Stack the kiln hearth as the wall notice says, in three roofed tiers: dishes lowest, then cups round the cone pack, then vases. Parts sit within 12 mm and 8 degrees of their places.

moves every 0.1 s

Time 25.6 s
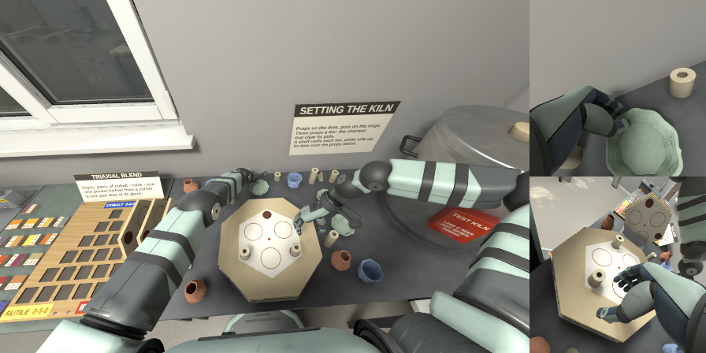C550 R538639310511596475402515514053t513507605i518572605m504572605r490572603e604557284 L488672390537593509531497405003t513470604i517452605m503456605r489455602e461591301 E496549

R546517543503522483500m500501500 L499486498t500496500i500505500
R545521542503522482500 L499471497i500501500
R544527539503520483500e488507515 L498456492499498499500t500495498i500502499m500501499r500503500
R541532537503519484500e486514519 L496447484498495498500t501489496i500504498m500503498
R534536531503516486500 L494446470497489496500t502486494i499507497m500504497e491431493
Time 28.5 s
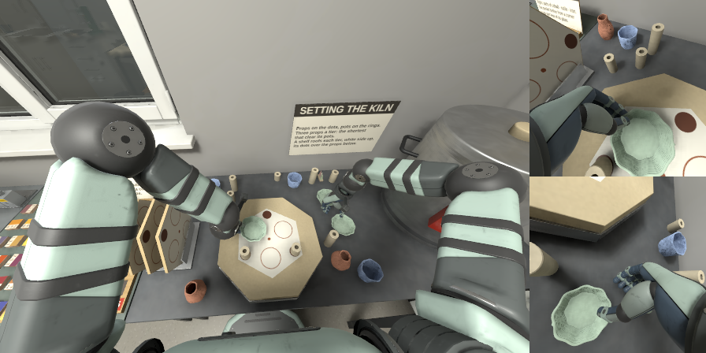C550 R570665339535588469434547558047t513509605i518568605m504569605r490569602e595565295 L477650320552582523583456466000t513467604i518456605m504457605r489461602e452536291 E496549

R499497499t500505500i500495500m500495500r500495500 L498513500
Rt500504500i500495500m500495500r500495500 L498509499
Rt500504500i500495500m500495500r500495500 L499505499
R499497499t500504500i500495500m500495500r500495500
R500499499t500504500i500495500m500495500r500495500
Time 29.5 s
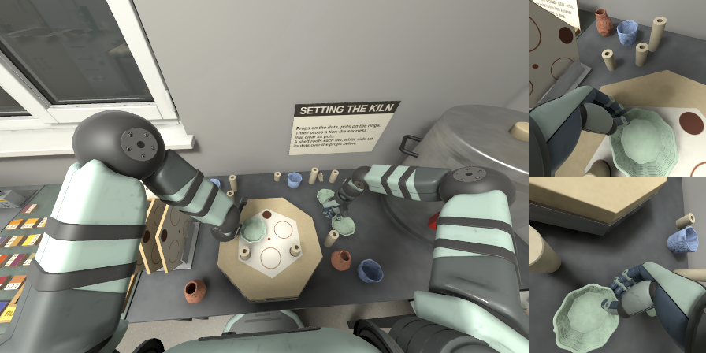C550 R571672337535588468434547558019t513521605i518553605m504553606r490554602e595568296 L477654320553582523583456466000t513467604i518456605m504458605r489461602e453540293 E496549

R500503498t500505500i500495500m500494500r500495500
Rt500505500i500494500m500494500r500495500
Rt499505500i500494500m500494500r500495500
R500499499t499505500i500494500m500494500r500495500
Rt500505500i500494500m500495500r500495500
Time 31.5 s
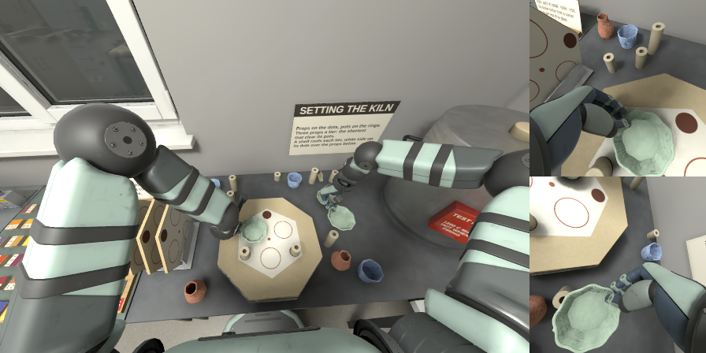C550 R557642330527588461449547572000t513531604i519541605m504543606r490538602e597552289 L476648320552582523583456466010t513473604i518450605m504451605r489455602e452537291 E496549

R446483472499525500500 L487462497498497505500t500512500i500489500m500487500r500483500
R444485471499526500500 L476459496496495510500t500512500i500488500m500488500r500483500
R444488471500527500500 L463459495495492515500t500510500i500490500m500490500r500489499
R444491471500527500500e461491518 L455461494494490519500t500505500r500493500
R444497471499527500500 L451462494493489520500
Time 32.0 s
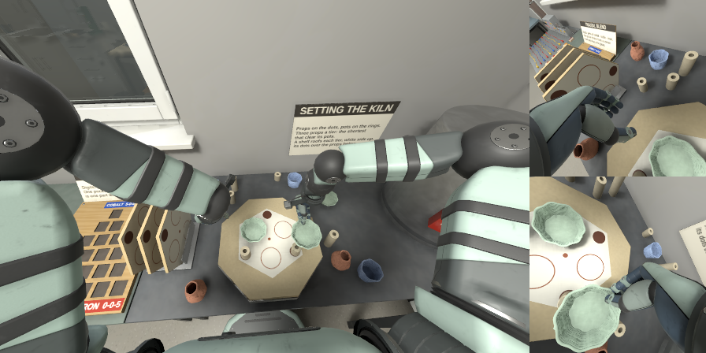C550 R527636315507588453489548587000t512531605i517542605m504543606r490538602e582546296 L459628318527594522595477481039t513487604i518435605m504435605r489435602e450520277 E496549

R445504471499527501500 L451463494492488520500r500499500
R454514476500523501500 L450465494492488520500
R465522482500517500500 L451468494493489521500
R479523488500511500500 L455477494493490520500
R490518494500506501500 L462488495494491517500
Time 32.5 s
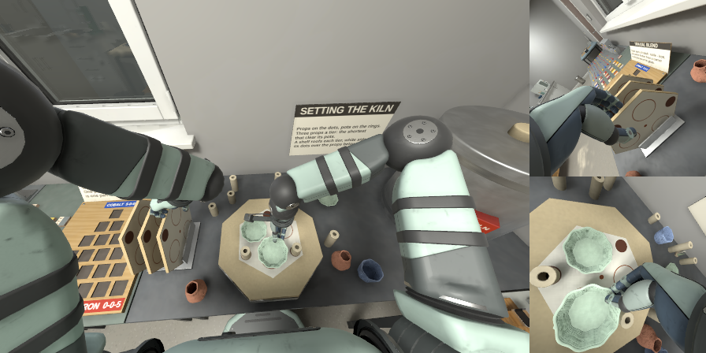C550 R508645306492588453517548586000t512531605i517542605m504543606r490538602e559548305 L432612315489599510599511502040t513487604i518434605m504434605r489434602e456515269 E496549

R497510497 L472499496496493512500
L481507497497496508500e503514517
R500500499 L490506498499498505500e499510513
L496502498500499502500
hold
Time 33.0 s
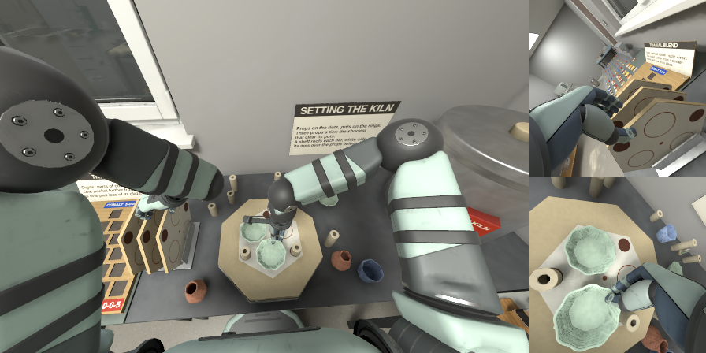C550 R507646305491588453518548586000t512531605i517542605m504543606r490538602e558550305 L425613314478597506597522508040t513487604i518434605m504434605r489434602e458519274 E496549

hold
hold
hold
R501500499 L501500500
hold
R501499499
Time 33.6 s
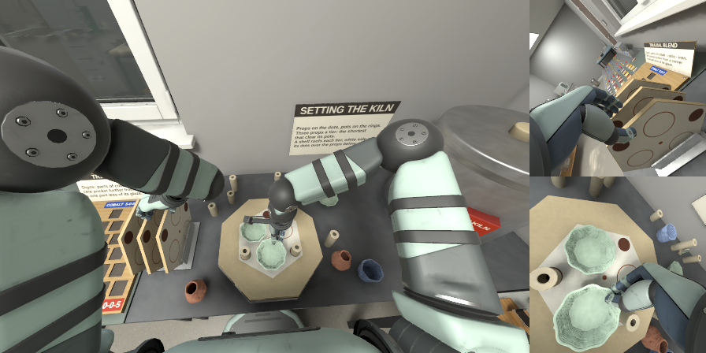C550 R507646305491588453518548586000t512531605i517542605m504543606r490538602e558550305 L425613314478597506597522508040t513487604i518434605m504434605r489434602e458519274 E496549

hold
hold
hold
R500507499
R500514500
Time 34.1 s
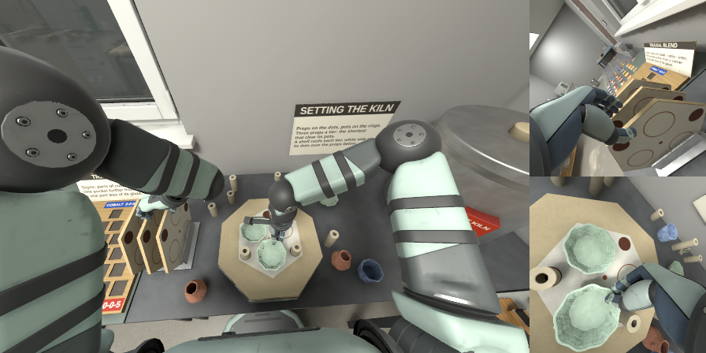C550 R507648305491588453518548586000t512531605i517542605m504543606r490538602e558551306 L425613314478597506597522508040t513487604i518434605m504434605r489434602e458519274 E496549

R500516500
R500513499
R500509499
R500505499
R500502499
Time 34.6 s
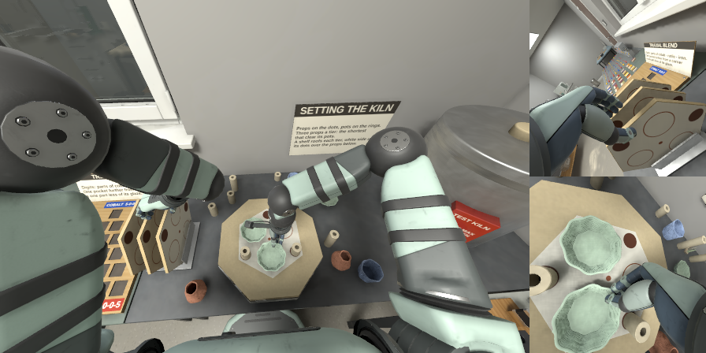C550 R507654305491588453518548586000t512531605i517542605m504543606r490538602e556555307 L425613314478597506597522508040t513487604i518434605m504434605r489434602e458519274 E496549

Re501504501
hold
hold
R500499499t501512496i500495498m500496498
R500498499t500504499i500498500m500499500
Rt500499500i500501500m500501500
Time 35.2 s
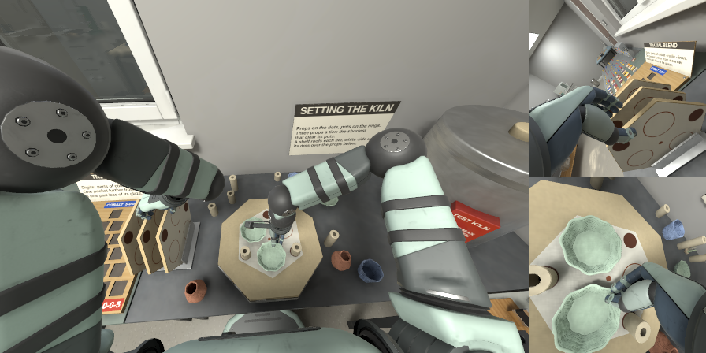C550 R507654305491588453517548586000t512531605i518542605m504543606r490538602e556556307 L425613314478597506597522508040t513487604i518434605m504434605r489434602e458519274 E496549

R500498499r500501500
R500497499m500501499r500502500
R500494499t500499500i500501501
R501484500t500497500i500503501m500503500r500504500
R503474502500498500500t500494500i499508500m500508500r500507500
